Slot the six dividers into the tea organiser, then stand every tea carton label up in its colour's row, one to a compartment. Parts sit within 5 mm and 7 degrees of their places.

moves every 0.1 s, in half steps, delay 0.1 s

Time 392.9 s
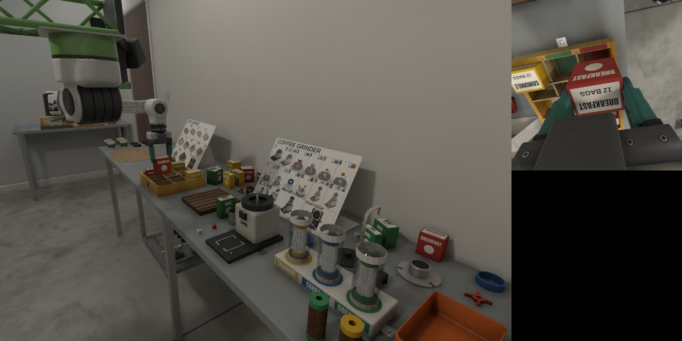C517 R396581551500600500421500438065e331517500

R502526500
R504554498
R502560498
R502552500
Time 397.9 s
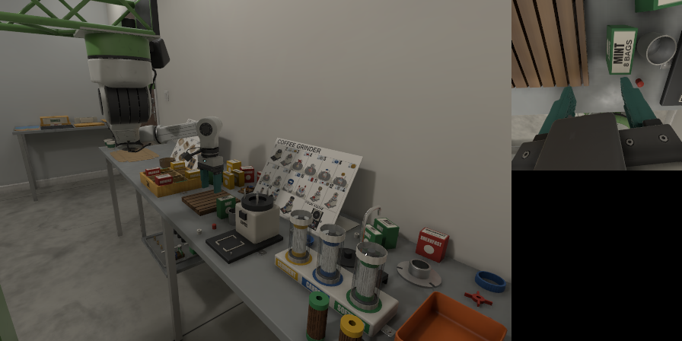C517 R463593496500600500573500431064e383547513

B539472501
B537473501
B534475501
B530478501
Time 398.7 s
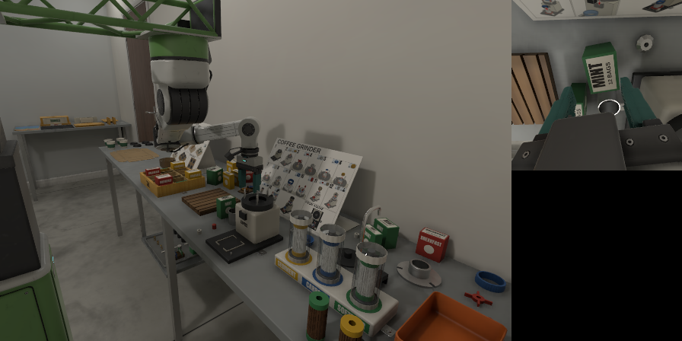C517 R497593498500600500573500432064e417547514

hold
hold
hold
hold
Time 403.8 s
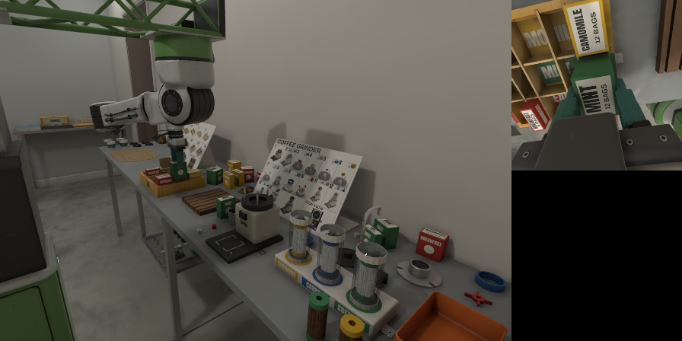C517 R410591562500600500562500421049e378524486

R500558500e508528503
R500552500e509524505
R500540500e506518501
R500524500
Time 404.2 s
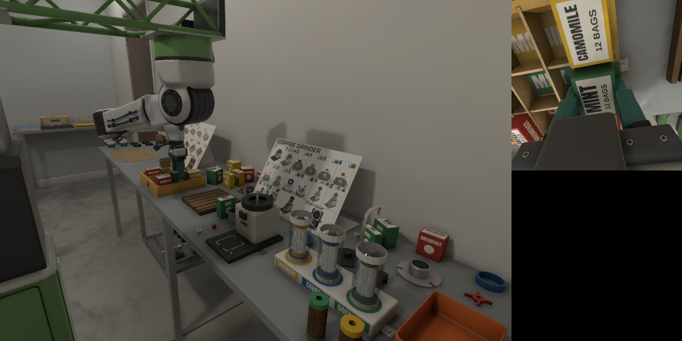C517 R410602562500600500562500421049e380530486

R500506500500500500500
hold
hold
R500502498500500500510
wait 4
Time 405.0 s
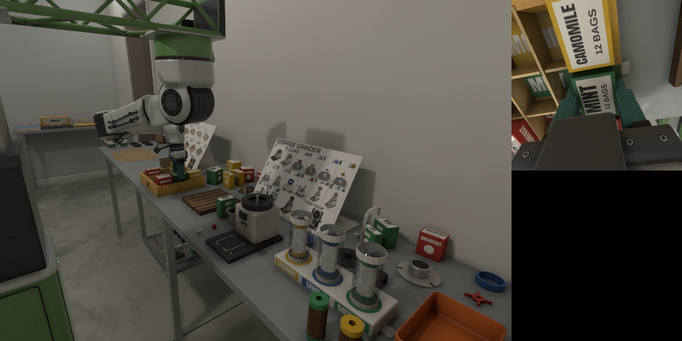C517 R410604562500600500562500421049e380532486

hold
R500498500
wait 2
R500470500500500500521
R508446501
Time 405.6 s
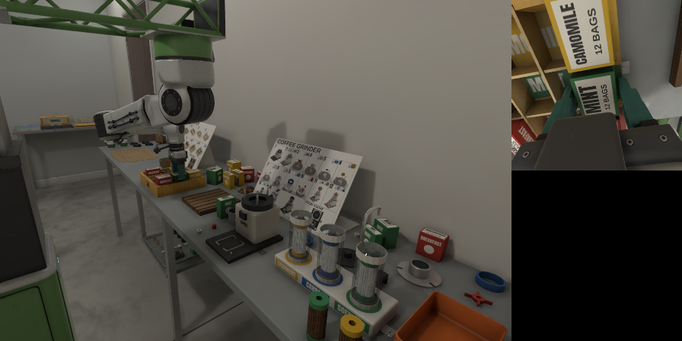C517 R410604562500600500562500421059e380532486

R547444507
R590462511e523480544
R618480516500502500500e538490560
R628492517e549498565
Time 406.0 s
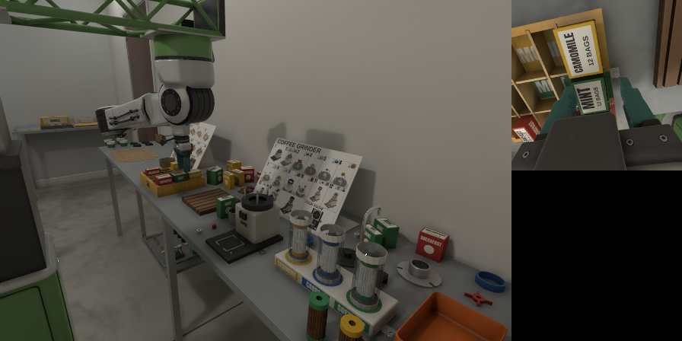C517 R420594563500600500562500421067e382527490

R634498517500502500500e559504570
R632500517500502500500e565506570
R632500517500502500500e573508569
R633500519500502500500e579504566
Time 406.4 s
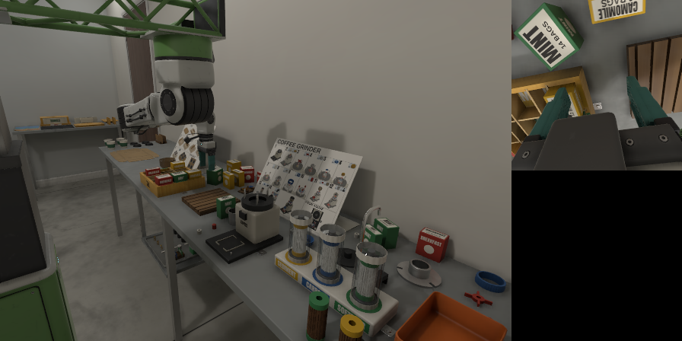C517 R447593566500600500560500420080e394527504

R632500517e585502564
R632500517500502498500e590502559
R632498517500504498500e596500555
R631498519
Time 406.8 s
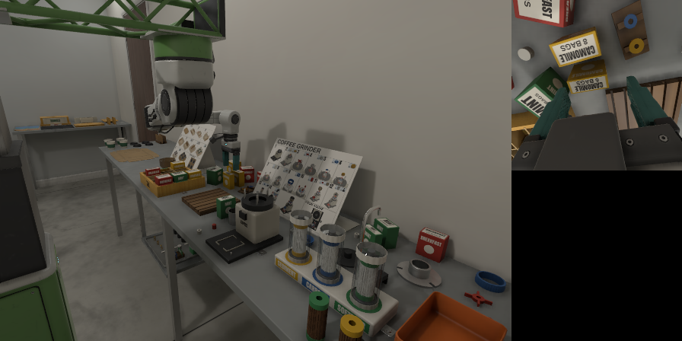C517 R475593570500600500559500420080e412528518

R628498517
R622500516502502500500
R598498512
R569500509
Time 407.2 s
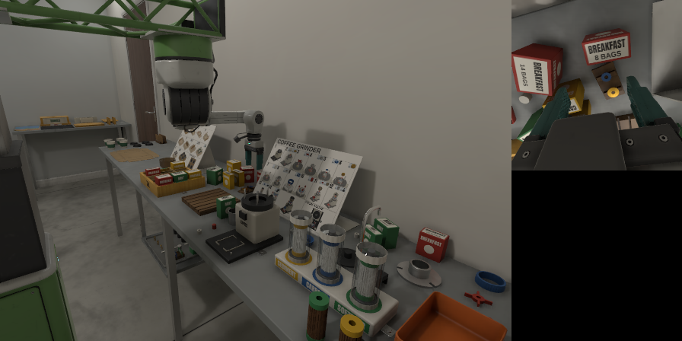C517 R503593573500600500558500418080e435528527

R535498505
hold
hold
R498500500
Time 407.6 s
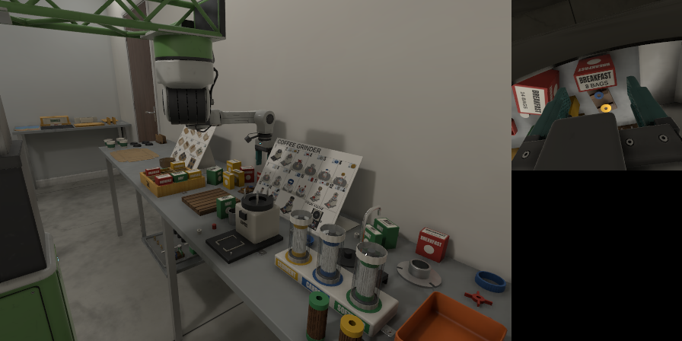C517 R512593574500600500558500418080e443528528

Re500492502
hold
hold
hold
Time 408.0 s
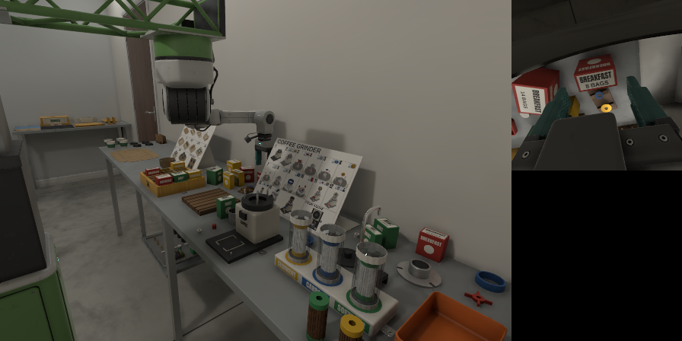C517 R512593574500600500558500418080e443527529

R498526500500498500500
R498552502
R500562500498498500500
R500550500
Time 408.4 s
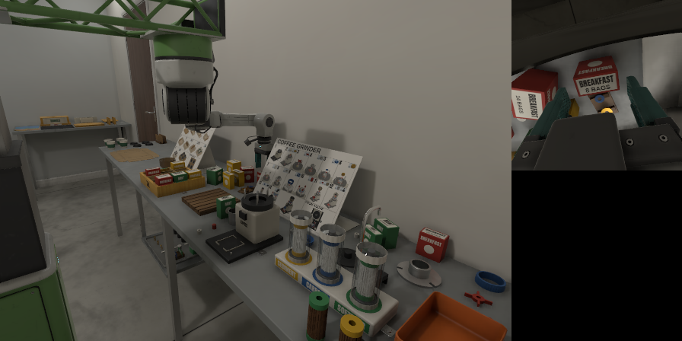C517 R512599574500600500558500419080e444530528

R500530500
hold
hold
R500500500502500500483
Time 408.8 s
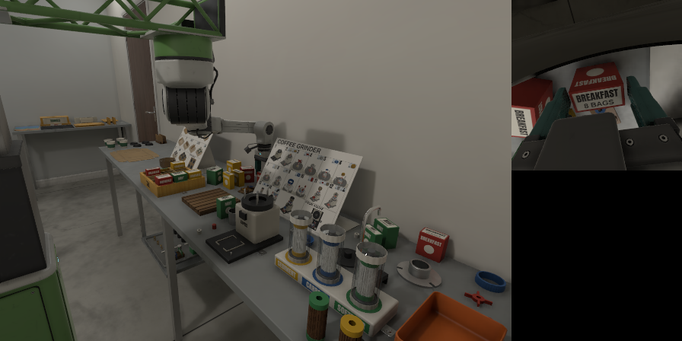C517 R512606574500600499559500419080e445534527

hold
hold
hold
R500498498
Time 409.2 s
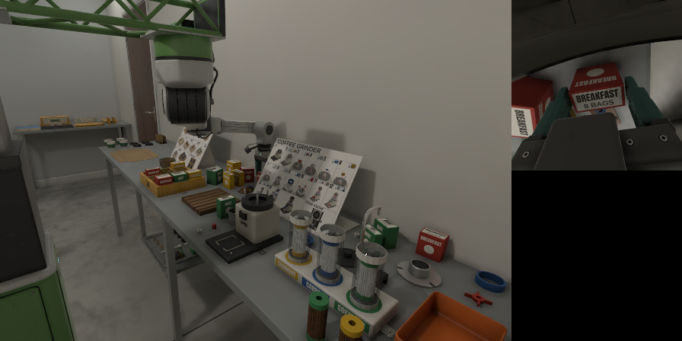C517 R512606574500600500559500419071e445534527

hold
hold
hold
R500472500500500500497
R500440500
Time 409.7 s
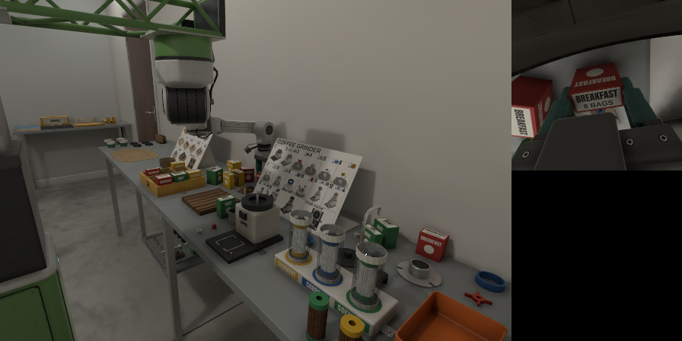C517 R512606574500600500559500419065e445534527

R498410500e489450511
R492398499498498500500e483440510
R465402495500486500500
R433420491500474500500
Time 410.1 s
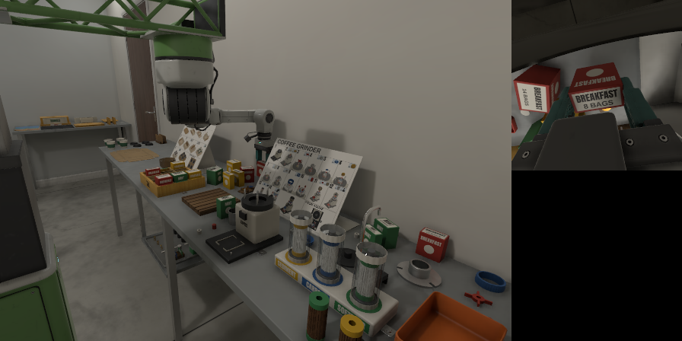C517 R511589574500600500559500419065e442525529

R400452488500464500500
R380482486498456500500
R370498483498452500500
R370500483500450500500
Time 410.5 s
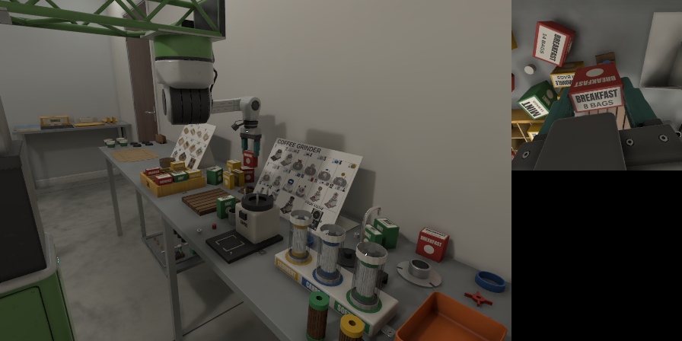C517 R492578572500600500577500436065e424522525

R369500481500450500500
R370500483498450500500
R368498483498452500500e417506436
R370500483500452500500e423498435
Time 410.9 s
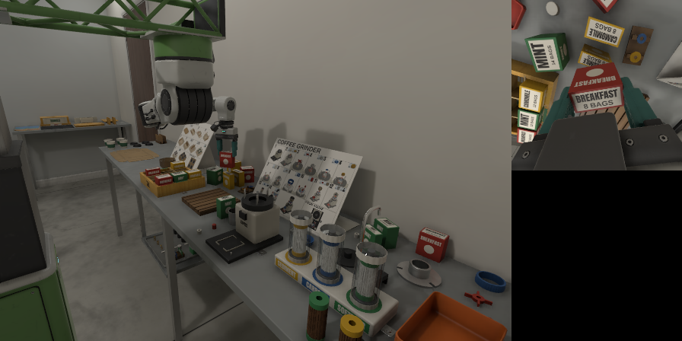C517 R464578569501600500595500468065e404525513

R370500483500450502500
R370500483498450502500
R370498483498452500500
R370500483500452500500e449500433
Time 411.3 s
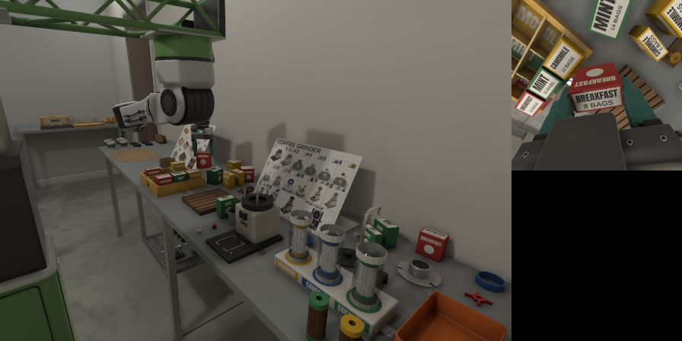C517 R437578566500600500600500504065e388526499

R370500483500452500500e455498436
R370498483500452500500e462496442
R374500483500452500500e469496449
R382500484500456502500
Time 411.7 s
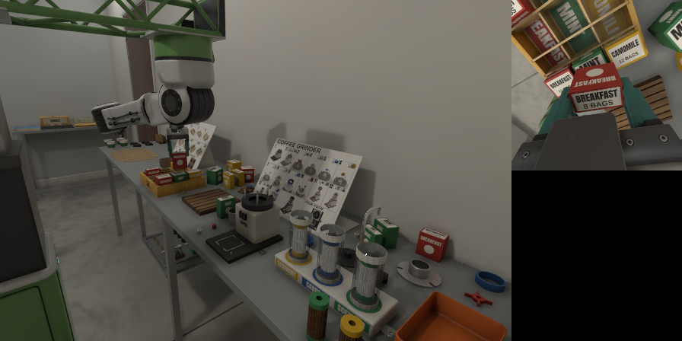C517 R409578562500600500592499539065e379526486

R410510489500466502500
R443518494500478500500
R474516497
hold
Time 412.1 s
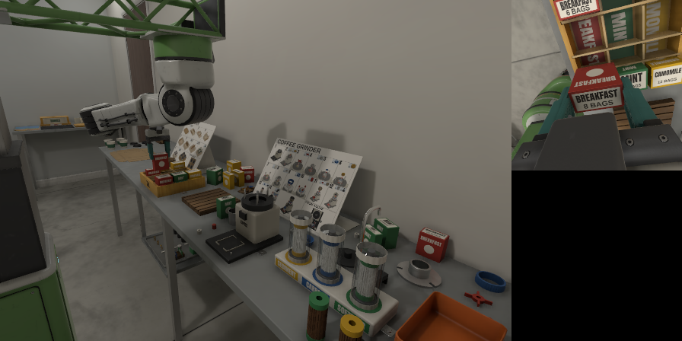C517 R389580560500600500579500561065e375526479

R502498500500500502500
R502498500
hold
R500514500
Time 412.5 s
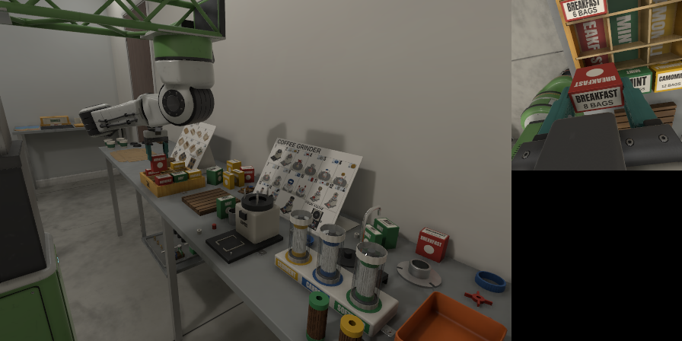C517 R388581560500600500579500562065e375527479

R500540500
R500556500
R500554500e506524497
R500550500e506520497
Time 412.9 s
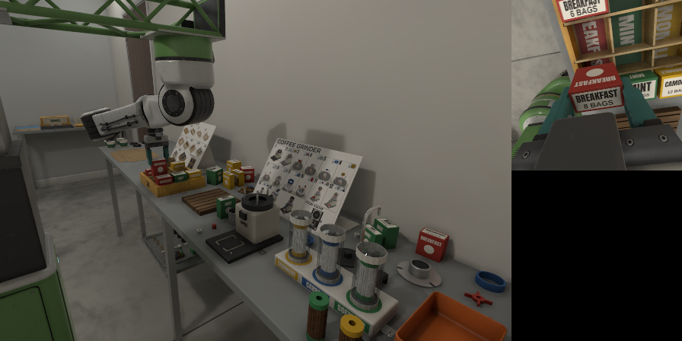C517 R388588560500600500579500562065e376531478

R500556500e508526501
R500556500e508528499
R500548500
R500530500
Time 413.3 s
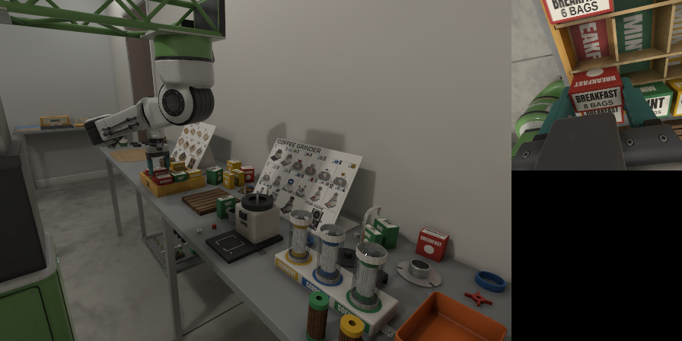C517 R388600560500600500579500562065e377536478

hold
R500502498
hold
R500500500
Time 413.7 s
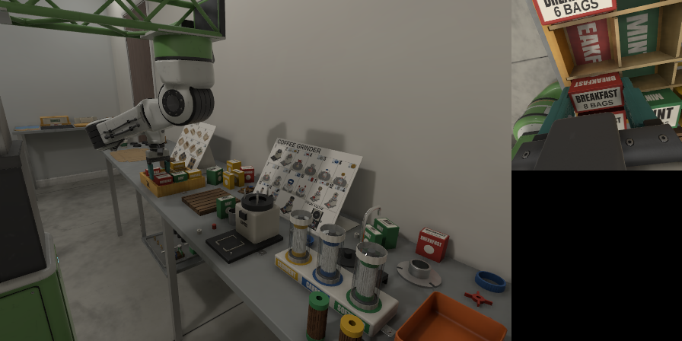C517 R388604560500600500579500562065e378538478

R500500500500500500510
hold
hold
hold
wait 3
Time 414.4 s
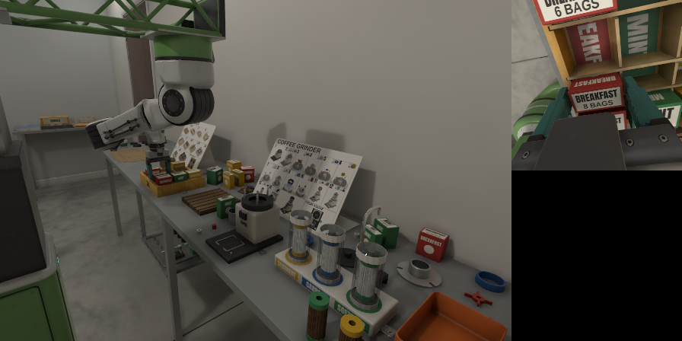C517 R388604560500600500579500562075e378538478

hold
R502470500500500500505
R508442495500502500500
R540438476502508502500e482472480
R578452456502514502500
